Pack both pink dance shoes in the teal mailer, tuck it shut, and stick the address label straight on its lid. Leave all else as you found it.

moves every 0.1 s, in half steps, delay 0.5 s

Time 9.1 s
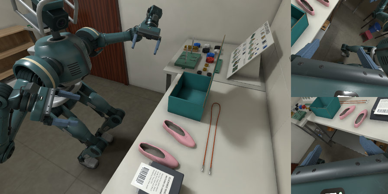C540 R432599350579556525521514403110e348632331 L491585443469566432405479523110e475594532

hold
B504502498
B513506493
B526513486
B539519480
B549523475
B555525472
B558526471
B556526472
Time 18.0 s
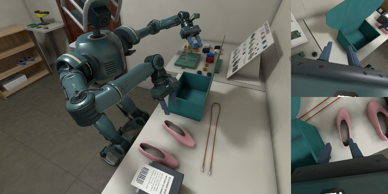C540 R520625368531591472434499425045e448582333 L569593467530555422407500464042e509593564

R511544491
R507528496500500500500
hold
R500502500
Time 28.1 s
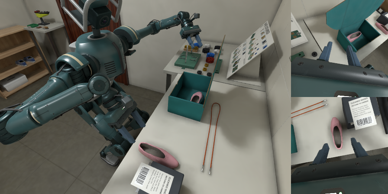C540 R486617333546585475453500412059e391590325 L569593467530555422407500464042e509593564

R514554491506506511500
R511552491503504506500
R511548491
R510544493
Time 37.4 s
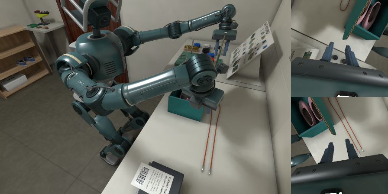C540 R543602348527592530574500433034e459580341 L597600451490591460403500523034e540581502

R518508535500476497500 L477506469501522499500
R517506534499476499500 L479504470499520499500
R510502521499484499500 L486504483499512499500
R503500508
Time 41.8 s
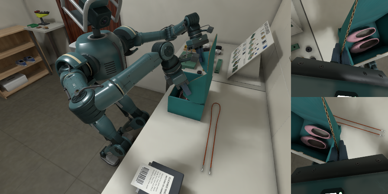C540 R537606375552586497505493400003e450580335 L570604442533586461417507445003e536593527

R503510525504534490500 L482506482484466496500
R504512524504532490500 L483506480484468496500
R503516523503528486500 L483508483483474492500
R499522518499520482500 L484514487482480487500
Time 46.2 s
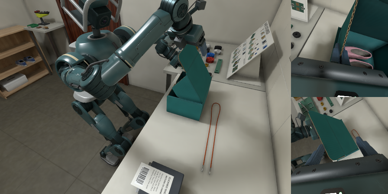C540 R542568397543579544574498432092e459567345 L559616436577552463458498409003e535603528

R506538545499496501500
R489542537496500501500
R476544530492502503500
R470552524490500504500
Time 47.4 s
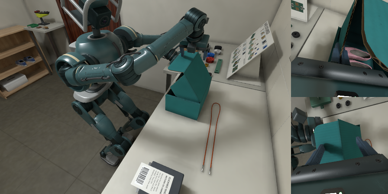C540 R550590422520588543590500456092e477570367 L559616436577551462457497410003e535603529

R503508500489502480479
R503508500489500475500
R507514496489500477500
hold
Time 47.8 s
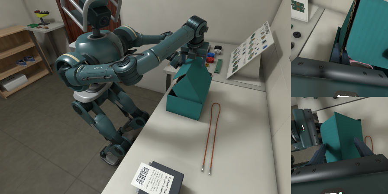C540 R552599422518592534590498457077e479572370 L559616437577552463458498409003e535603528

hold
hold
R506518497501502507510 L496494499500502500490
R503516500506504514500
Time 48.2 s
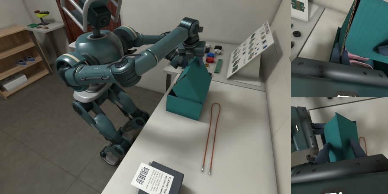C540 R553599422531591527589482457059e478572367 L559616437577552463458498409003e535603528

R499512501509504520500
R493500504509504520500 L497494500500504497500
R493500504506502514500 L500496503501508496500
R497504503503500506490 L503496506504512493500
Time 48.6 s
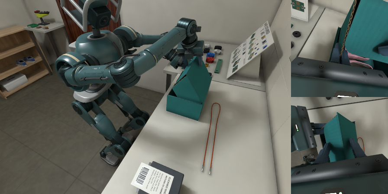C540 R553599422533591526588480458058e477572366 L559616437577552463458498409003e535603528

R501508501497500494500 L504496504
R504510501493500484490
R504510501490498482490 L503496500500500497500
R504510501490498482500
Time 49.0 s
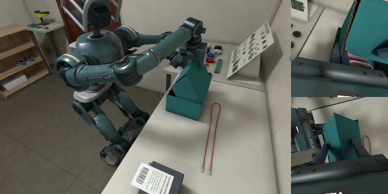C540 R552600422522593530589494454069e479572369 L559616437576553463457499410002e535603528

R500508503494498489500
hold
hold
R500506503
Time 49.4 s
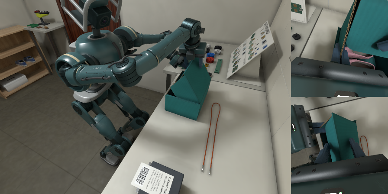C540 R554600422531592526588484454051e478572367 L559616438575552460452501412002e534602532

L503496500500500497522
hold
hold
hold
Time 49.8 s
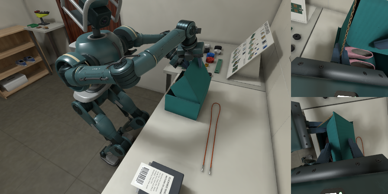C540 R554601422536590524587477455051e477572365 L559616438575552460452501412002e534602532

hold
hold
L496500501501500501500
L469492517506508511500
R499506501500500500500 L445484533510516521518
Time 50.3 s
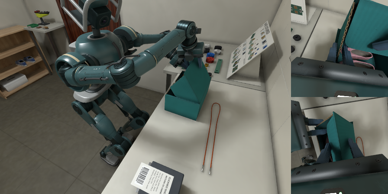C540 R554601422535590524587478456051e477572365 L559615437576551460452501412021e534602532

R490516507493504487500 L455476545510524518500
R479528513486506475500 L482472547507530513500
R475536514483504469500 L513468549501536504500
R476536513483502469500 L533466549499538499500
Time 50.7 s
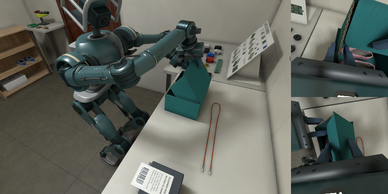C540 R554601422535590524587478456051e477572365 L558615438575552460452502412024e534602531

R480538509483500469500 L543464551496538496500
R483538509482500468500e490494487 L543462551496538496500
R486540506483500469500 L543464551496540496500
R489536506486500475500 L543466551496540496500
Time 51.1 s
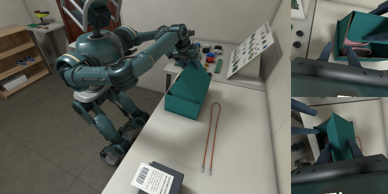C540 R551604424547587517582464456051e475572362 L551610447560563450437500423042e528597543

R490526504496500493500 L543464551496538496500
R492516503506500511500 L537464548496536496500
R493508501514500525500 L521478530497524497500
R494504503518500532509 L507492510499510499500
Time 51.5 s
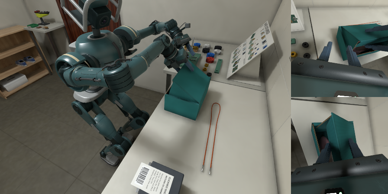C540 R547612426567574506570440462051e472571358 L560602458546559434418499442042e513593561

R492502503518500535500
R490500504518500535514
R487500507517500534500
R487502507516500530514
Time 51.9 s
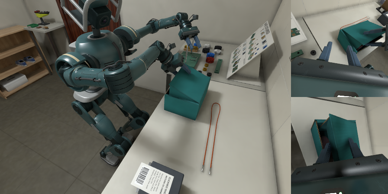C540 R545616427569572505569437463051e472572357 L568594468529555422406500465042e508591565

R484508510511500520500
R486512509506500508511
R487518507
R490524504497500497500
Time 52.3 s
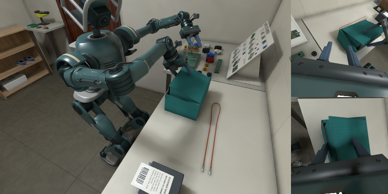C540 R543616428550585516581461456071e473574357 L568594469528555421406500467042e508591565

R493532504496500493500
R494536503496500490500
R497538503494500489500
R499534501493500490500
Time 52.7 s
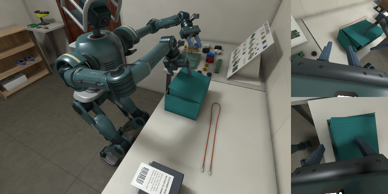C540 R540618429540589521585473454091e473576358 L568594468528555421406500467042e508591565

R499522501
hold
hold
R497464500500500503475e494476500
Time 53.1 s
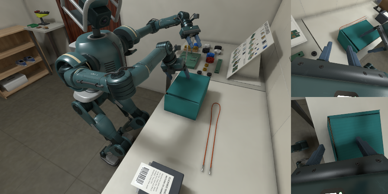C540 R539624430545587519583467455091e473578357 L568594468528555421406500467042e508591565

R497422497e490458501
R491408483500500500500e482452493
R482430462497502497500
R469460435493504496500
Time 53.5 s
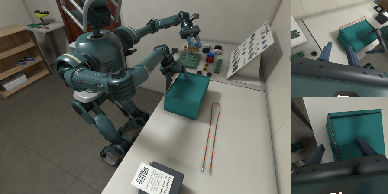C540 R539626430549585516581461456091e473579357 L568594468528555421406500467042e508591565

R459486414489504494500
R453502403487504493500
R449506398487504493500
R449506398487504493500
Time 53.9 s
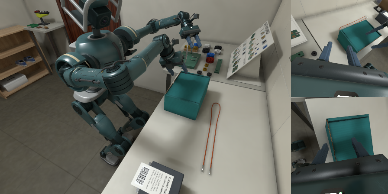C540 R537613428549586515581461456066e471572356 L568594469528555421406500467042e508591565

R450506397487506493500
R452506398487506493500e409512446
R452506398487504493500e401510452
R449504398487504493500
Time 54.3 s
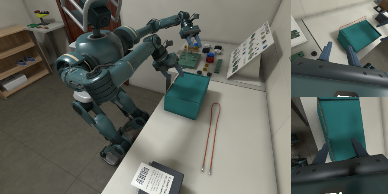C540 R529610410554584507578454457066e460570345 L568594468528555421406500467042e508591565

R449504398487506493500
R449506398487506493500
R450506397487504493500
R450506397487504493500
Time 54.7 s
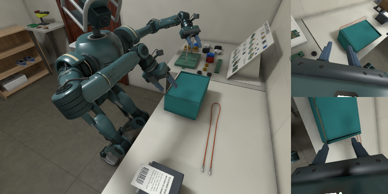C540 R518611389558581498574446459066e442572332 L568594468528555421406500467042e508591565

R449504398486506492500
R449504398487506493500
R449504398487506493500
R450504397487506493500
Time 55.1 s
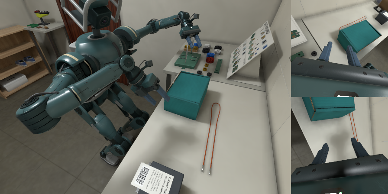C540 R507612367562577489569439462066e420577324 L568594468528555421406500467042e508591565

R449504398487504493500
R447504397487504493500
R449504398486506492500
R449504398486506492500e434522538
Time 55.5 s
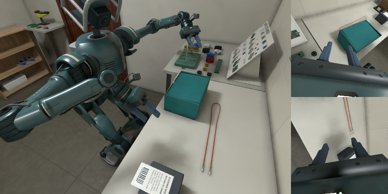C540 R497613346566572481564432465066e396585324 L568594468528555421406500467042e508591565

R453504405487504493500e449520534
R469502441e468516521
R489500477
R499500499500502500500
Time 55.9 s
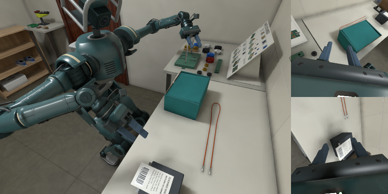C540 R486614325569567472560426470066e377591330 L568594468528555421406500467042e508591565

hold
hold
hold
hold
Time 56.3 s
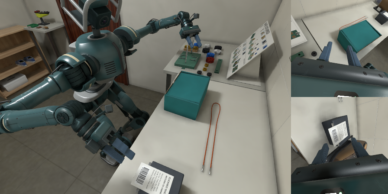C540 R478615309571562467556421474066e366595336 L568594468528555421406500467042e508591565

hold
R501500499
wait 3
R517528491500498500484
R535554482
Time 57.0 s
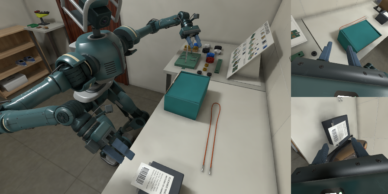C540 R478615309571562466555421473066e365595337 L568594468528555421406500467042e508591565

R541560479
R535546482
R530534484
R527526487
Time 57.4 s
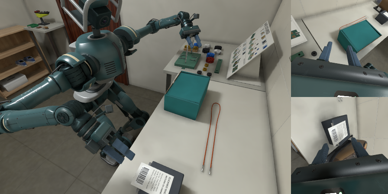C540 R478615309571561466555421473066e366595336 L568594468528555421406500467042e508591565

R518516493
hold
hold
R499498499500500500487
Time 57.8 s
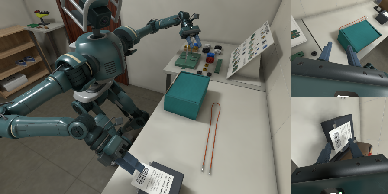C540 R486626305571562467556421474050e371593333 L568594468528555421406500467042e508591565

hold
hold
hold
R500498500500500500488
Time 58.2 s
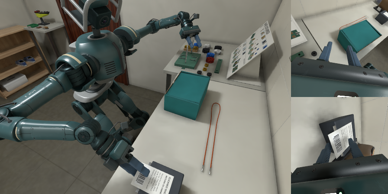C540 R489629304571562467556421474050e375593331 L568594468528555421406500467042e508591565

R499496501
R500492500499500499483
R500492500
R503490500
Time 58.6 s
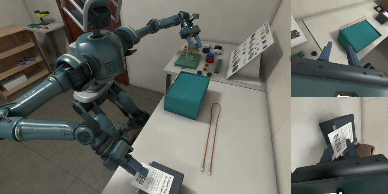C540 R489629304571562467556421474037e375593331 L568594468528555421406500467042e508591565

hold
R500496500
hold
R500500500500500500488
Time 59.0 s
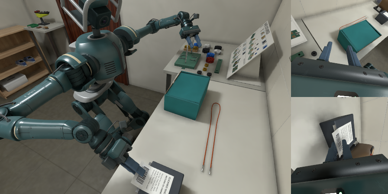C540 R488627304571561466556421474013e374593331 L568594468528555421406500467042e508591565

hold
hold
hold
R500486500
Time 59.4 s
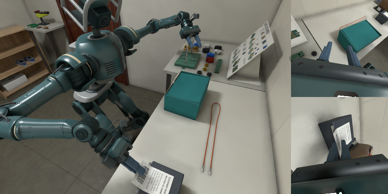C540 R489626304571561466556421474012e374593331 L568594468528555421406500467042e508591565

R500460500
R497438500
R493428504
R484426507
